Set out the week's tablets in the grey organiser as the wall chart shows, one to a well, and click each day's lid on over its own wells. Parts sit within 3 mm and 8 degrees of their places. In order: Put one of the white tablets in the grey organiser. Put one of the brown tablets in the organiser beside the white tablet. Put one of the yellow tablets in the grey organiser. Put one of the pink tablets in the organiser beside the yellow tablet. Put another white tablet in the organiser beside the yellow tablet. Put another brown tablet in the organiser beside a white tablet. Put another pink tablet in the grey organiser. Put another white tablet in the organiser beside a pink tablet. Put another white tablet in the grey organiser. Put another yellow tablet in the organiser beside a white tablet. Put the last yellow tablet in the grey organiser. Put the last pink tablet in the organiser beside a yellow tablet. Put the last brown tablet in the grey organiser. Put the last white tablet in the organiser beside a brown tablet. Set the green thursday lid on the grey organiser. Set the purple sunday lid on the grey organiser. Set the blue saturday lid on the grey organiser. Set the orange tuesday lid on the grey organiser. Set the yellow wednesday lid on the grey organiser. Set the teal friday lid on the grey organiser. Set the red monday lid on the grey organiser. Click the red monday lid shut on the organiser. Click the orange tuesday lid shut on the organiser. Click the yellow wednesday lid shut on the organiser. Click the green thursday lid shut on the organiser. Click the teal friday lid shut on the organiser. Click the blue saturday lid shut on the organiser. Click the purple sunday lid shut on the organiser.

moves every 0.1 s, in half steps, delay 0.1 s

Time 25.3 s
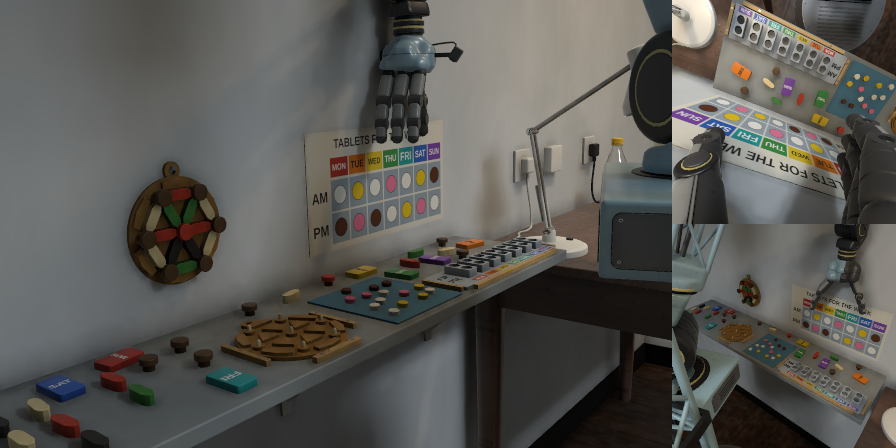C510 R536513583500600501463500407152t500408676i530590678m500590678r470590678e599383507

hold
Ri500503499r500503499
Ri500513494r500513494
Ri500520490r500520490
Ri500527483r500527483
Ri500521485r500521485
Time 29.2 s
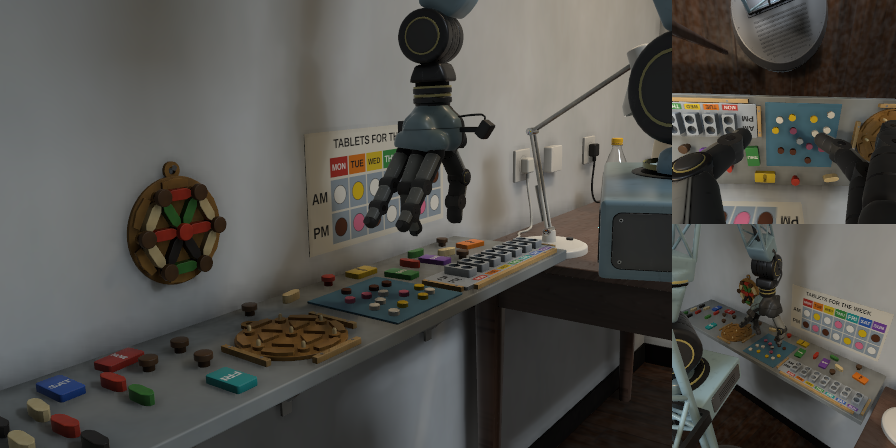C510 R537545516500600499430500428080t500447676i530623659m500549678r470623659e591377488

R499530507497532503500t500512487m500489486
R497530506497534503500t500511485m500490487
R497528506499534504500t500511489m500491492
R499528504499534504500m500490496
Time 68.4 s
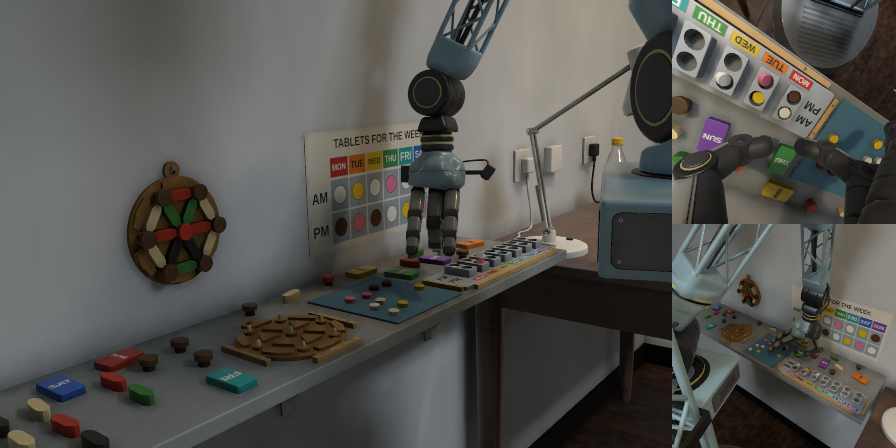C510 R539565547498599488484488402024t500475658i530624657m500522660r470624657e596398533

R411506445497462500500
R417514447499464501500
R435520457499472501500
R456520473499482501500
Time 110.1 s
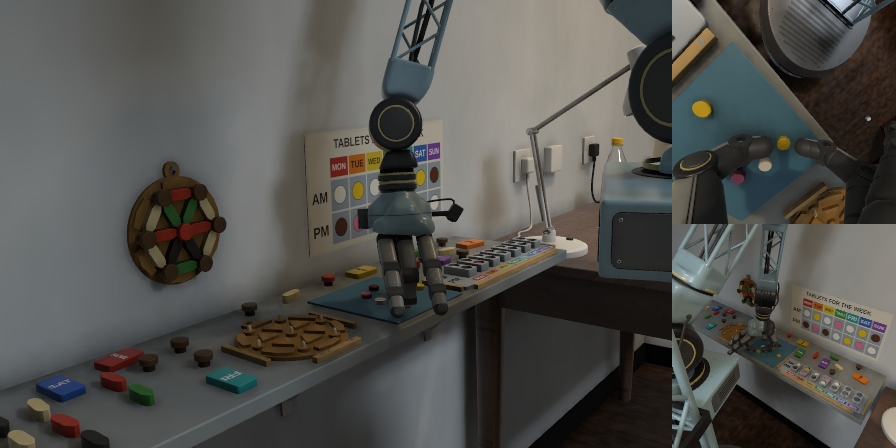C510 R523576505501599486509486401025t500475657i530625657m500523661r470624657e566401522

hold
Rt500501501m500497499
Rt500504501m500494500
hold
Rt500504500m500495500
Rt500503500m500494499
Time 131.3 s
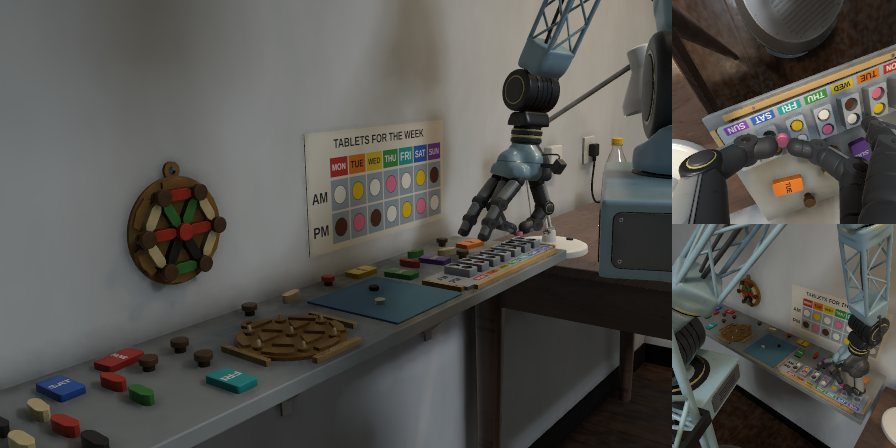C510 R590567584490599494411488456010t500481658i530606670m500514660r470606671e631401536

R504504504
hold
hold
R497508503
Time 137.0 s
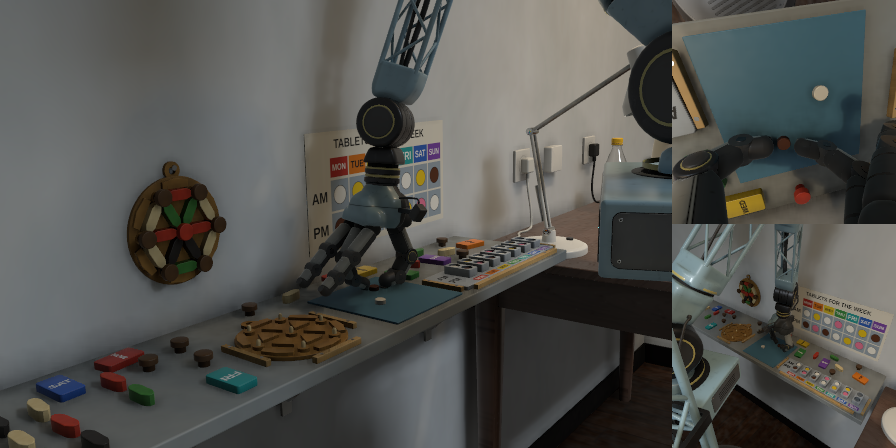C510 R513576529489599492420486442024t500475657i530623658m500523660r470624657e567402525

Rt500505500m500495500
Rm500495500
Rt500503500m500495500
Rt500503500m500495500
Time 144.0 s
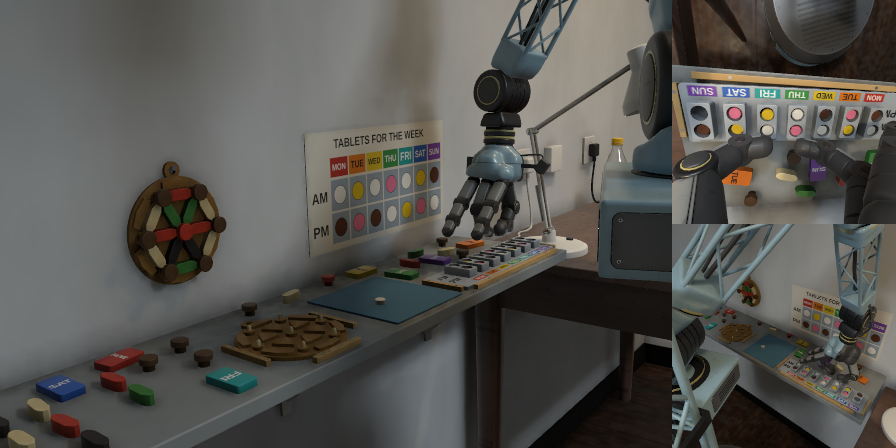C510 R574566575492599491438488422024t500475658i530625657m500522660r470625657e625401537

R424500415497472500500
R425500416499472501500
R425500416499470501500
R424498415499470501500
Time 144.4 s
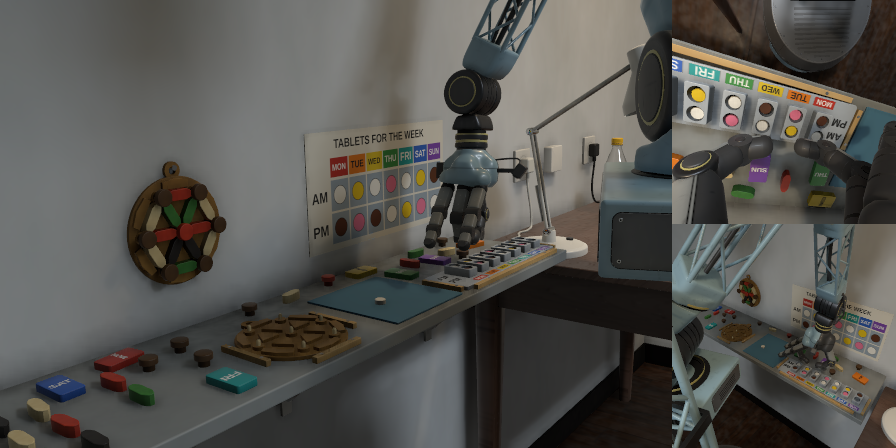C510 R556566555495599489458488410024t500475658i530625657m500522660r470625657e610398534

R424500415499472501500
R425500416499472501500e446504497
R427500415497470500500
R425500416497472500500
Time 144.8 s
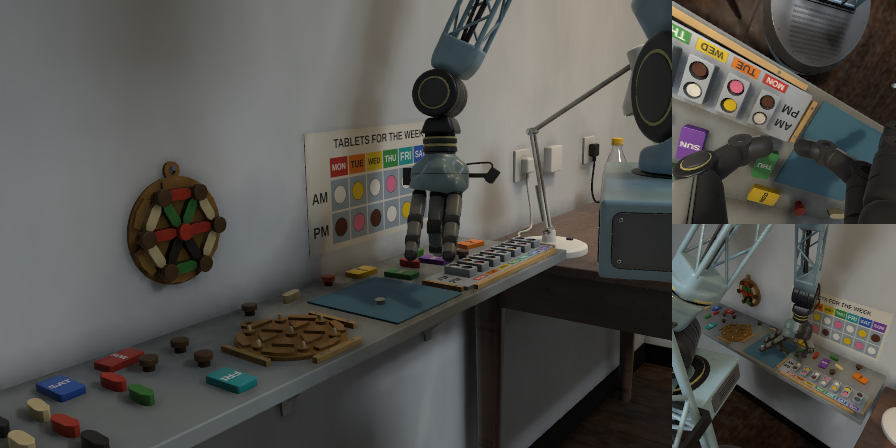C510 R539566537497599488479487403024t500475658i530625657m500522660r470625657e597398532

R422500416499472501500
R425504416499472501500
R428510419499472501500
R438516432499476501500
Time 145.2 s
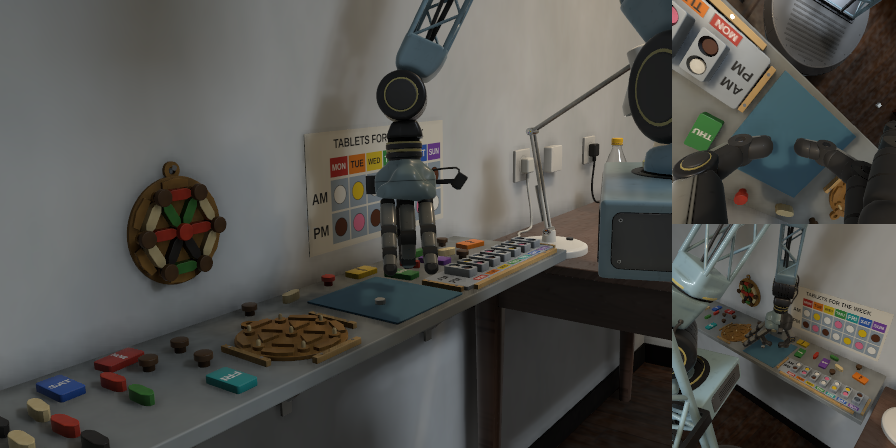C510 R525566521500599487497487401024t500475658i530625657m500522660r470625657e586399530

R455520449499484501500
R475516472499490501500
R490508487
hold
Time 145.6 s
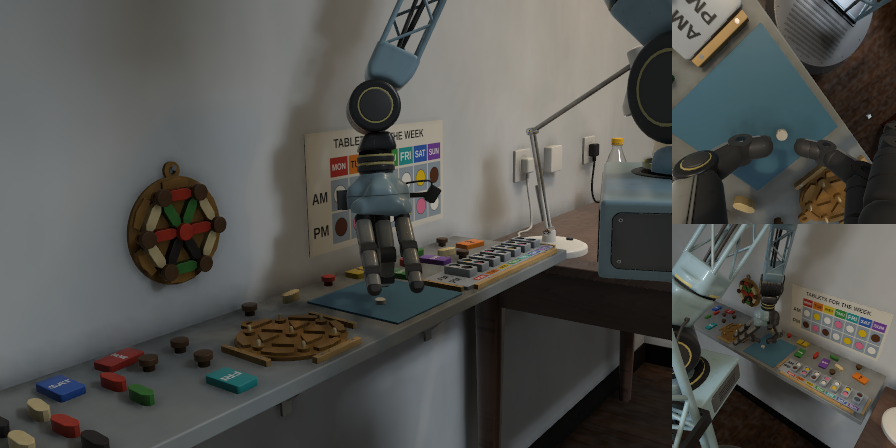C510 R515570509501599486511486402024t500475658i530625657m500522660r470625657e573403530

R501500501500500500500
hold
hold
R499518501
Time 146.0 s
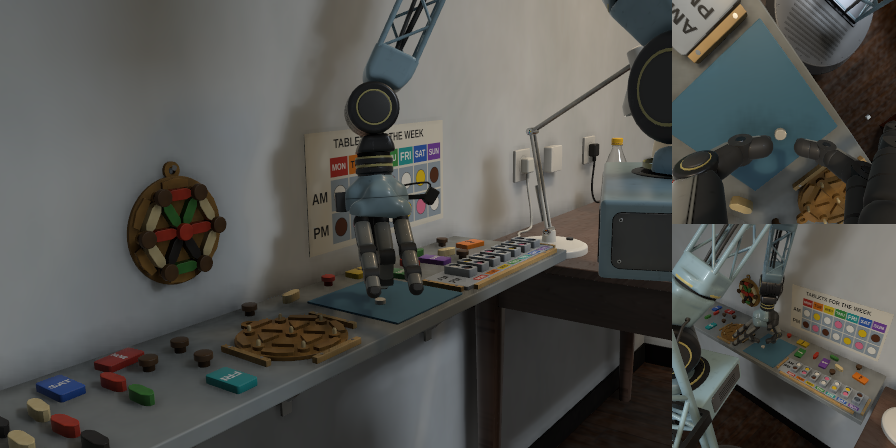C510 R515570509501599486511486402024t500475658i530625657m500522660r470625657e574403530

R500534503
R500534503
R500520500
hold
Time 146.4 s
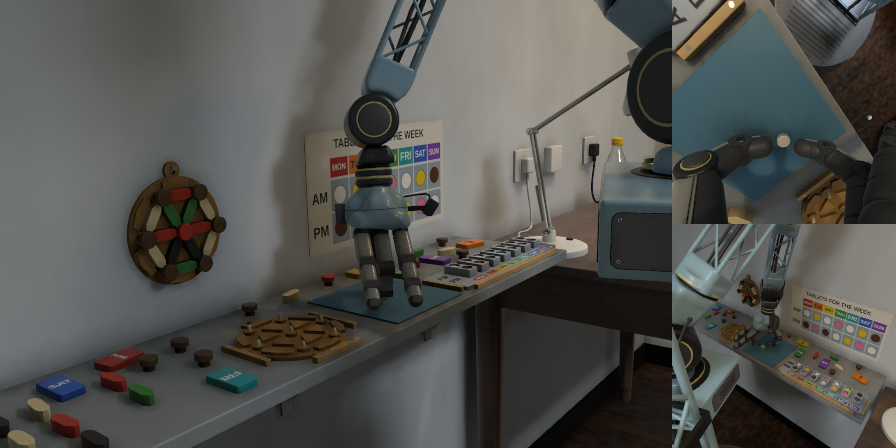C510 R515576510502599486511486402024t500475658i530625657m500522660r470625657e569407532

R500502500
hold
hold
Rt500503500m500497500
Rt500505500m500495500
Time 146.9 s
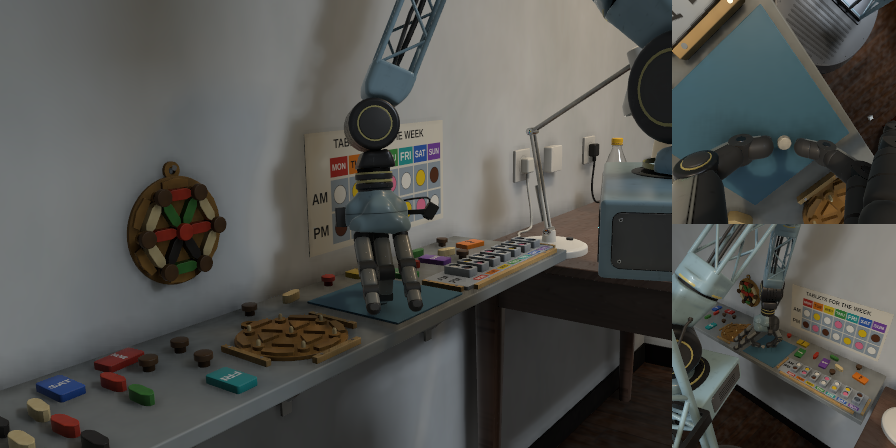C510 R515576510501599486511486402023t500476658i530625657m500522660r470625657e569407532

hold
Rt500504500m500495500
Rm500495500
Rt500503500m500495500
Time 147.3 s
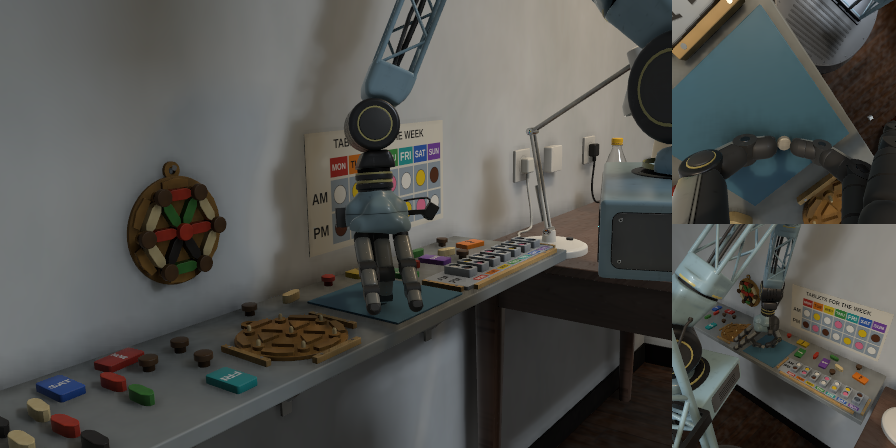C510 R515576510501599486511486402013t500480658i530625657m500516660r470625657e569407532

Rt500503500m500495500
Rt500500499m500499499r500499500
Rt500501499i500497503m500497498r500496503
Ri500494505r500493506
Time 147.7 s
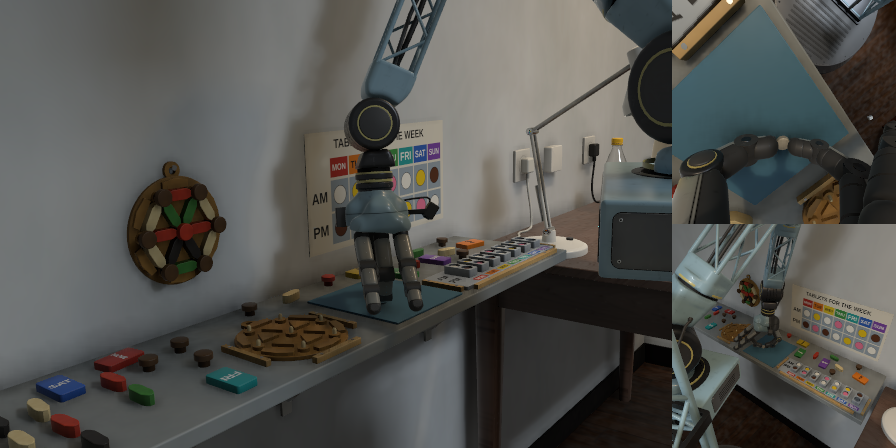C510 R515576510501599486511486402011t500481658i530625657m500515660r470623658e569407532

R500496500t500502499i500492506m500495498r500493506
R500488500i500493505r500492506
R507478507i500492506m500496498r500492506
R520468520i500492505r500492505
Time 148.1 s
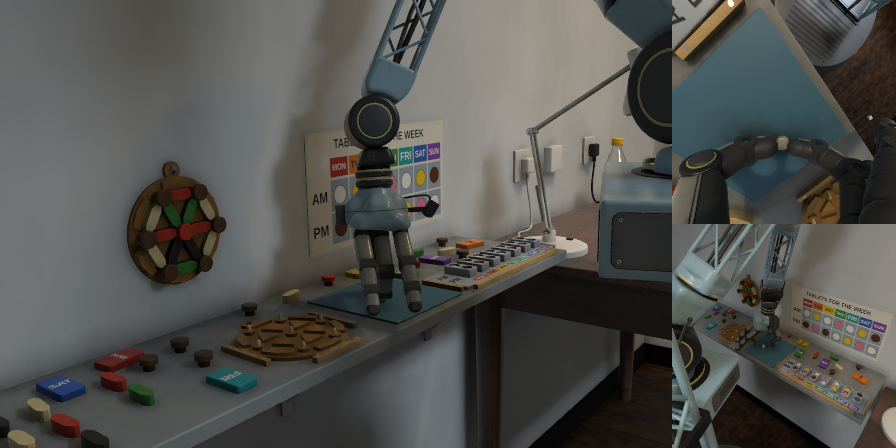C510 R515574510501599486511486402010t500481658i530615665m500514660r470614666e571405531

R538462538500502500500i500492505r500492505
R555462555
R566468567500502500500i500497502
R573484571500502500500
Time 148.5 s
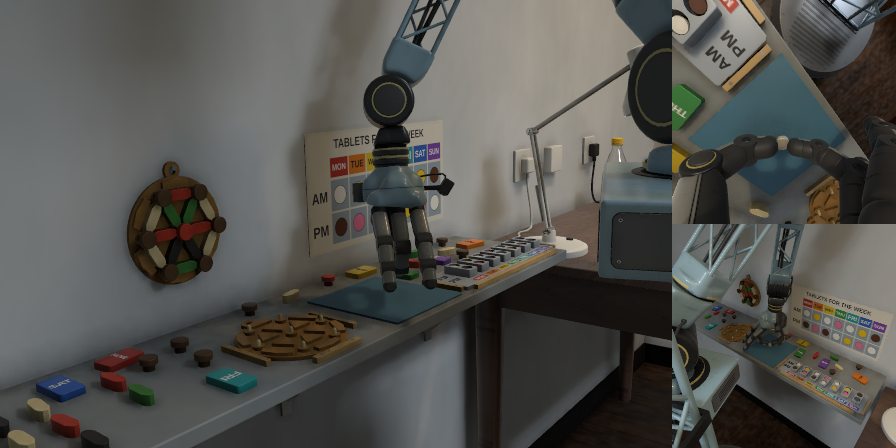C510 R526566521501599487510487401010t500481658i530607670m500514660r470606670e587400532

R575496572500502500500
R572502572500502500500
R572502572501504499500
R572500572
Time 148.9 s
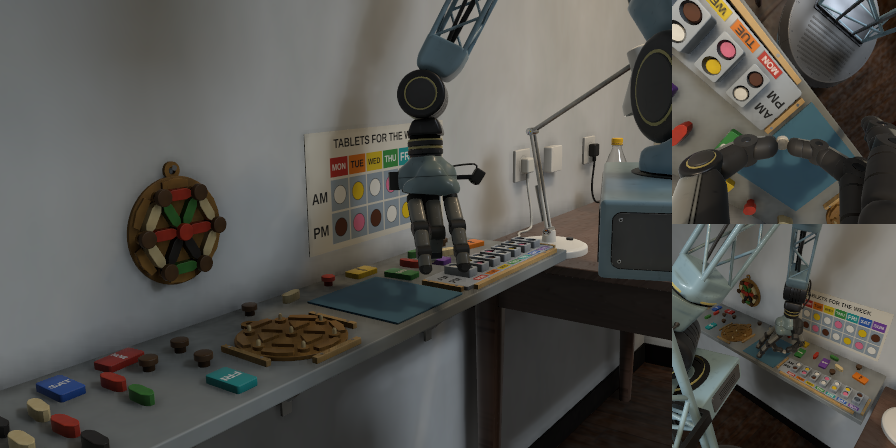C510 R542566537501599487508487401010t500481658i530606671m500514660r470606670e602399535

R572500572501502499500
R572500572
R572500572500502500500
R572500572503504500500
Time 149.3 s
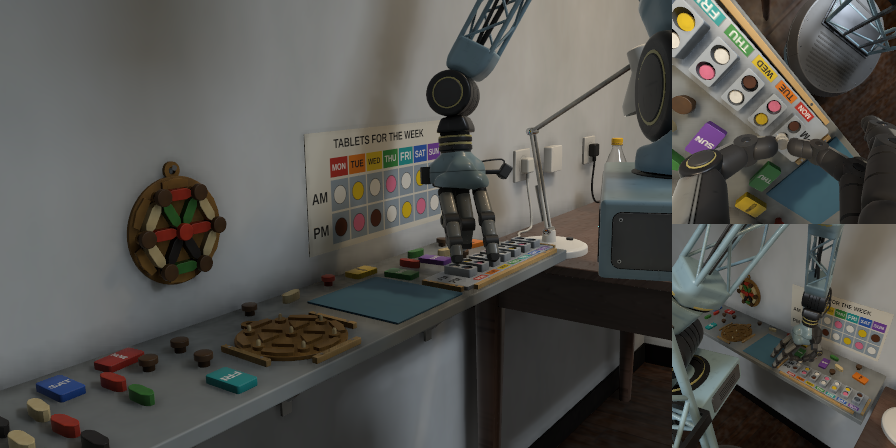C510 R557566552501599487507487401010t500481658i530606671m500514660r470606670e616401538

R575500572503504500500
R572500572
R572500572501502499500e561516510
R572502572e558518507
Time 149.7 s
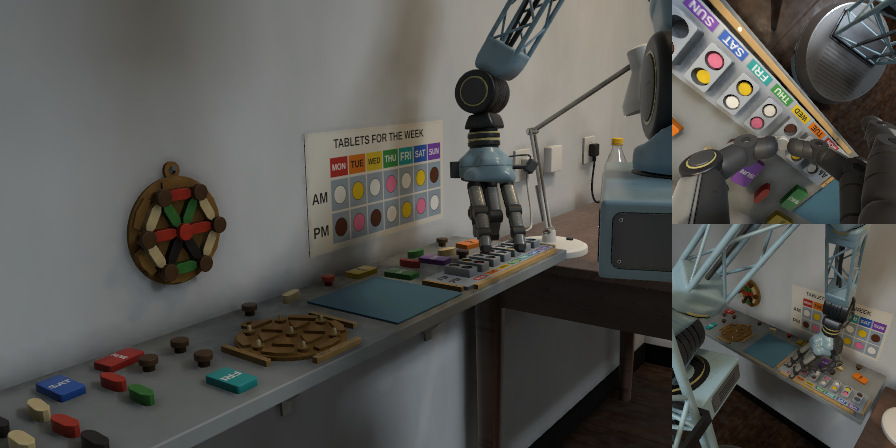C510 R573566568500599488505488401010t500481658i530606671m500514660r470606670e629403539

R573500571501502499500e554518506
R572500572501504499500e548518506
R570500574e545518506
R570502571503502500500e542520506
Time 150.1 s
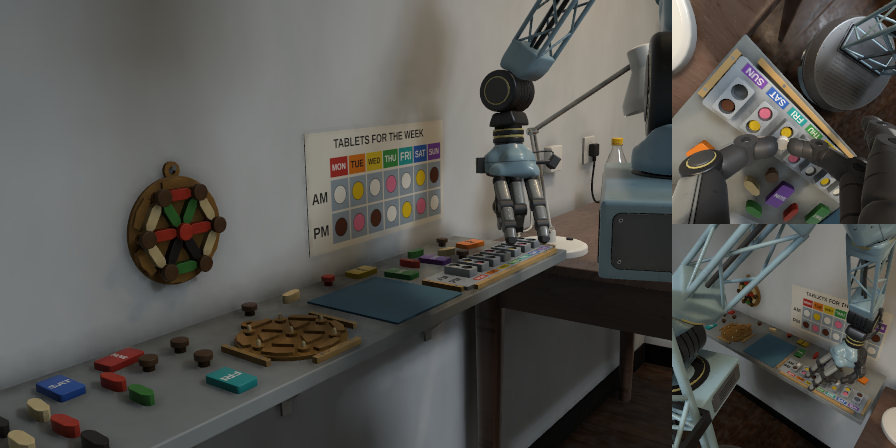C510 R589566583500599488503488401010t500481658i530606671m500514660r470606670e641408540

R562504562501502501500e537520509
R545512545e524518513
R527516527e511516511
R510510510e503508506
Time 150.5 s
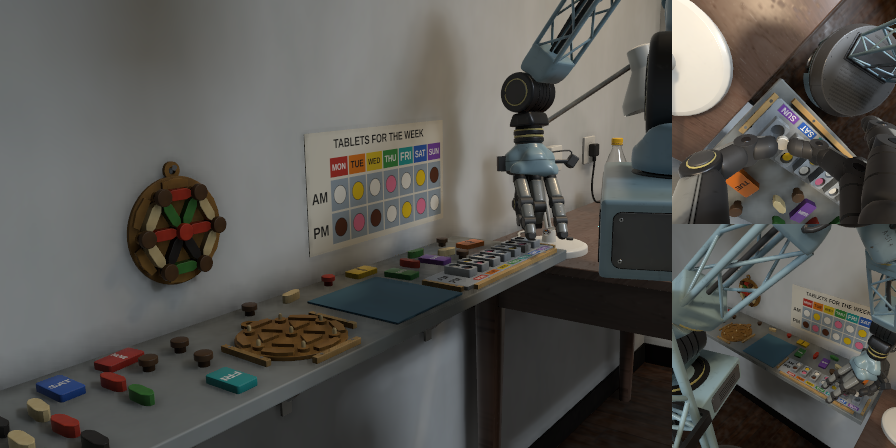C510 R598568593499599488502488401010t500481658i530606671m500514660r470606670e647411542

Re497500500
hold
R500500500501500499500
hold
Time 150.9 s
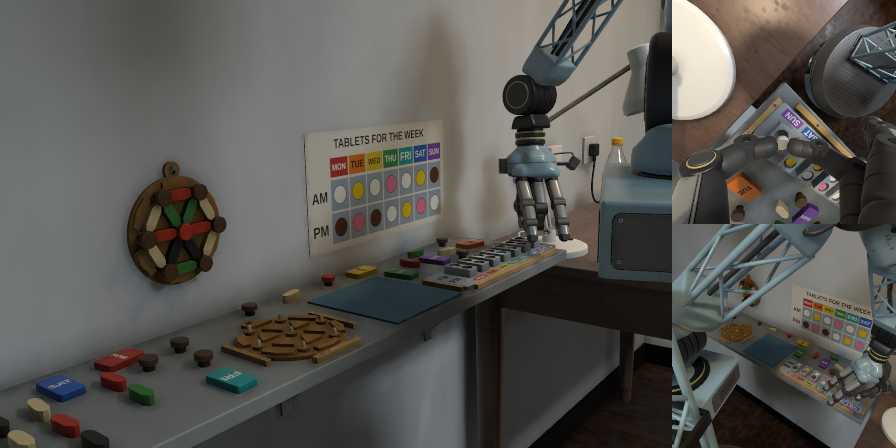C510 R599568594500599488502488401010t500481658i530606671m500514660r470606670e647412543

hold
R497508500
R497516500
R499516499i500501499m500497499r500501500
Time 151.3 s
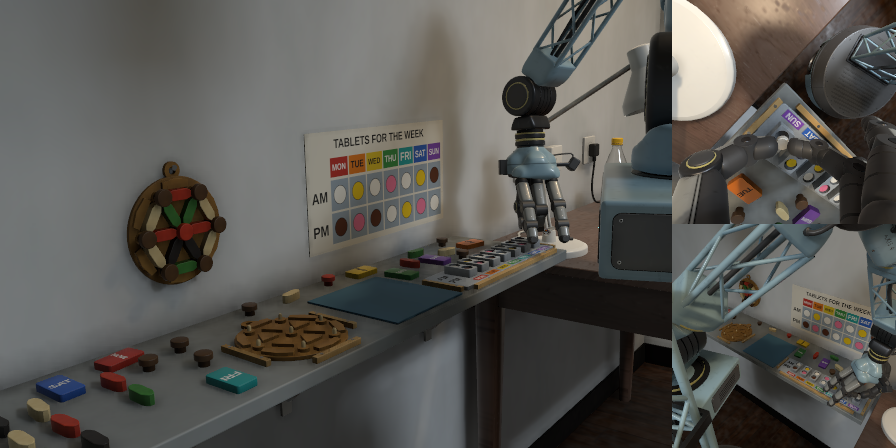C510 R599570594500599489502489401010t500481658i530606671m500514660r470606670e646413544

R501512499i500502499r500501499
R501506499r500502499
Ri500502499
Rr500502499
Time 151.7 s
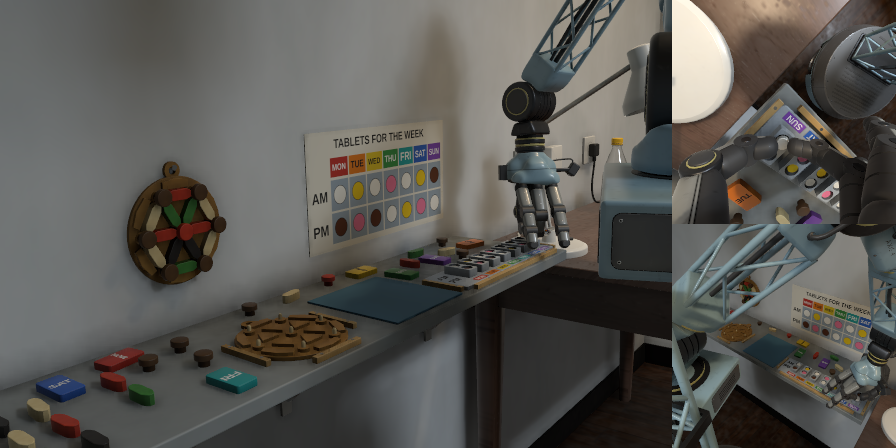C510 R599571594500599489502489401010t500481658i530608669m500514660r470609669e646414545

Ri500501499
Rm500498499
Rt500501500m500499500
Rt500499500i500500501m500501500
hold
Rt500498500m500502500
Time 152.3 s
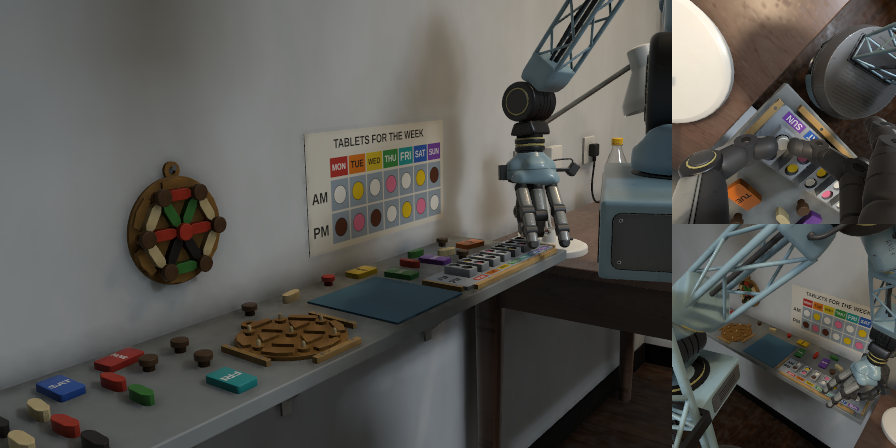C510 R599571594500599489502489401010t500481658i530610669m500514660r470609669e646414545

Rt500498500
Rt500496500i500500499m500504500
Rt500492500i500505496m500508500r500505497
Rt500490501i500510493m500510500r500510493
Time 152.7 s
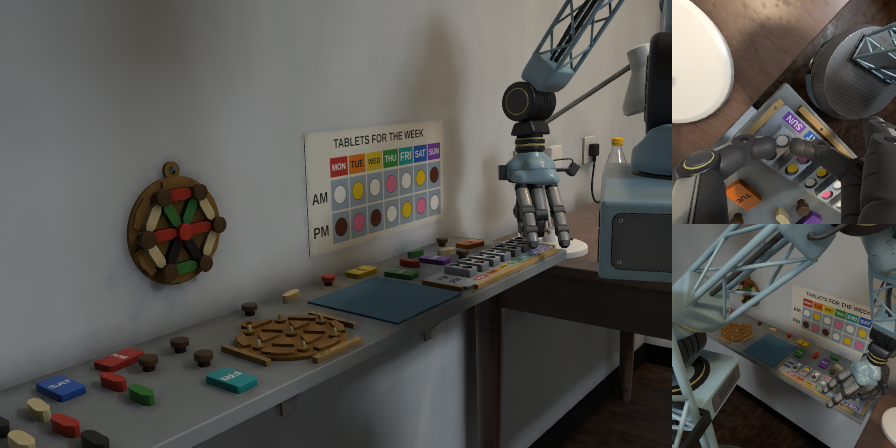C510 R599571594500599489502489401019t500476658i530609669m500519660r470610668e646414545

Rt500489502i500512491m500511500r500512491
Rt500491502i500509492m500509500r500509492
Rt500492502r500506495
Rt500493502i500505496r500504497
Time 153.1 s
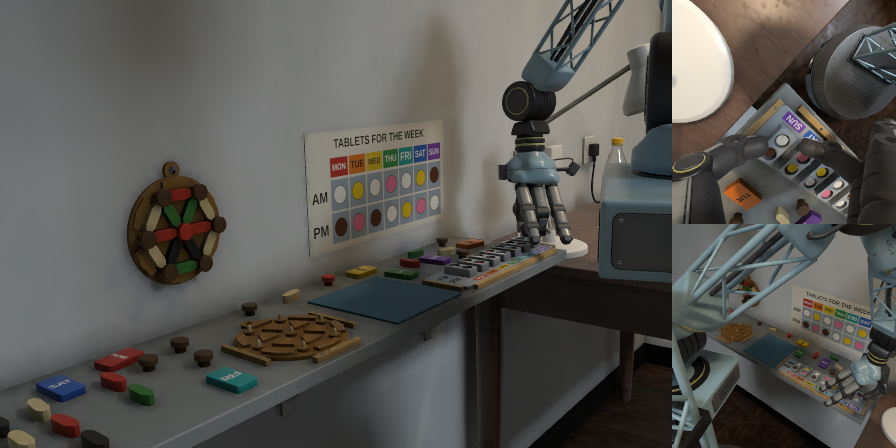C510 R599571594500599489502489401040t500468658i530618663m500530661r470622659e646414545

Rt500494501
Rr500501499
R500492500t500496500i500504496
R496482499500502500500t500501500
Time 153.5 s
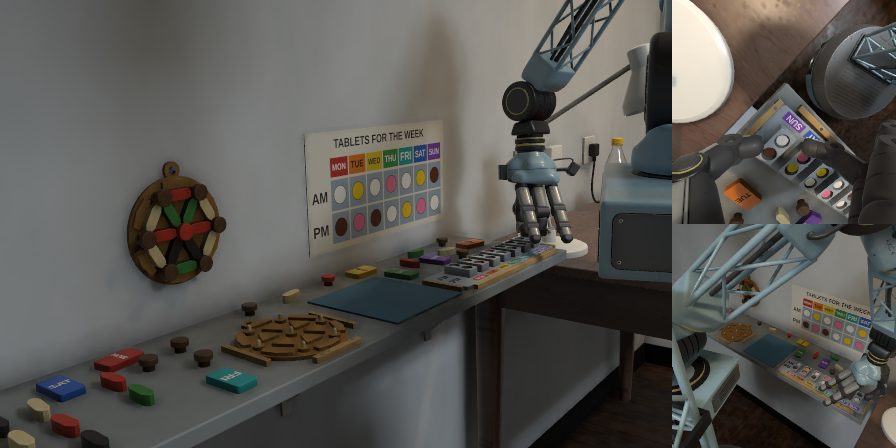C510 R599571594500599489502489401046t500462659i530622659m500531661r470623659e646413544

R482472487500506500500t500504499i500503497
R462472476500510500500i500505496r500503497
R435482460501516499500
R415494446501522499500i500503497
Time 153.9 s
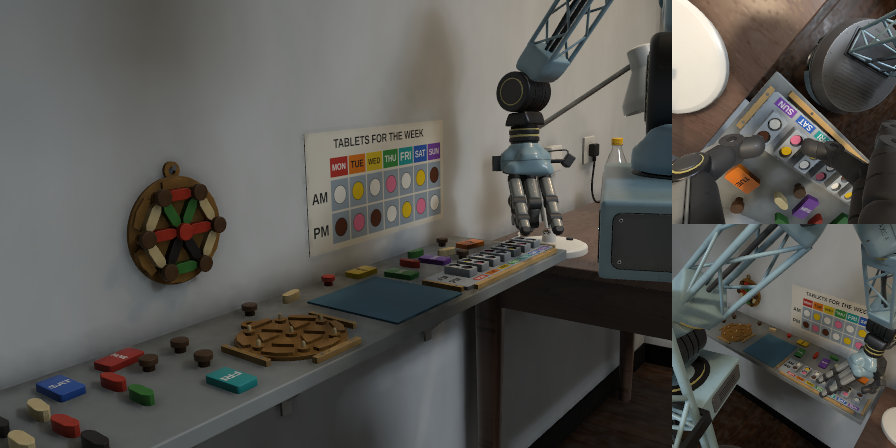C510 R592566589499599489494489401042t500466658i530624658m500531661r470622659e641408541

R404498440503524500500
R404498440503526500500
R405498439503526500500e428482493
R404500440501524499500
